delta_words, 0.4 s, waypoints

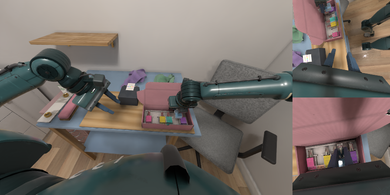R 160 406 338, 7 90 44, 100 -7 -1, 17. L -126 296 254, 47 87 13, -41 35 -84, 36. Base. Camera 512, 0 70 71, 100 0 0

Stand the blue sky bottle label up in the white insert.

R right 11 down 22 near 1 tipnear 6 cw 3 tipleft 4 close 8 L right 0 B500500500
